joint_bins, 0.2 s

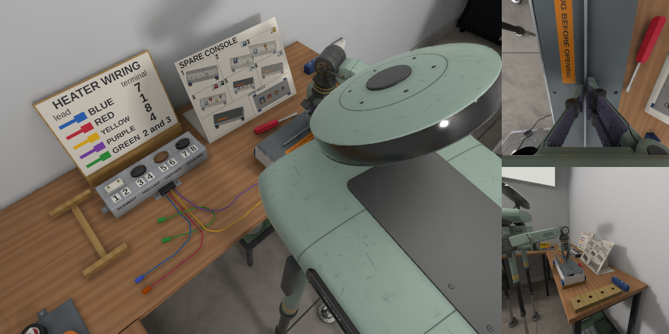R joints 103 99 -70 125 -73 98 -76, 524 -234 117, 6 -1 -100, 98 18 5, 4. Torso joints 618. Base. Camera -68 343 960, 52 -28 -81, -50 -86 -2

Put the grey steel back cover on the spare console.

128 127 126 129 126 127 128 0 128 128 128 128
